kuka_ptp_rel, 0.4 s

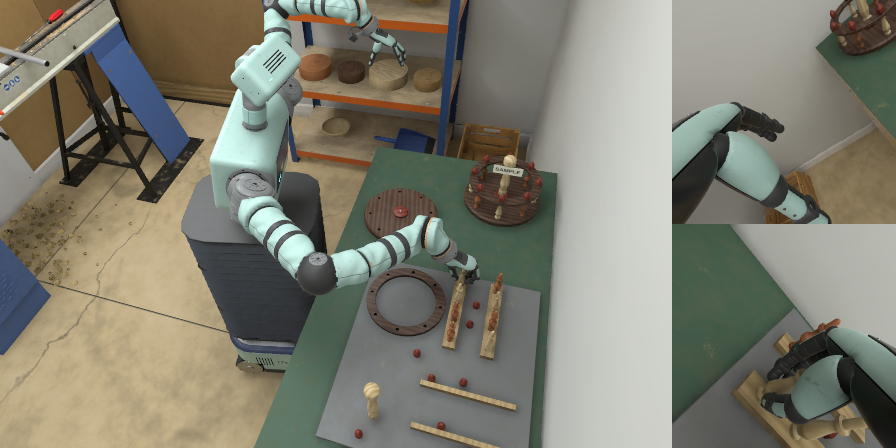R joints 84 73 -76 95 81 -68 79, 617 -303 931, 0 0 -100, 99 -14 0, 11, tips 13 27 104, 20 50 105, 5 52 105. L joints 62 127 -30 123 131 -74 52, 401 369 1147, 0 0 -100, -100 0 0, 81, tips 13 10 103, 18 -89 104, 3 -90 105. Torso joints 206. Base. Camera 452 -1070 2014, -12 65 -75, 99 10 -8

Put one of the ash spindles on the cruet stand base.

R: PTP_REL {A1 1.80, A2 0.71, A3 0.71, A4 0.12, A5 2.78, A6 -2.10, A7 -0.74}
R: GRIP(0.0)
R: SET_thumb({thumb_x -0.7, thumb_y -3.4, thumb_z 1.4})
R: SET_middle({middle_x 0.2, middle_y 0.1, middle_z 1.2})
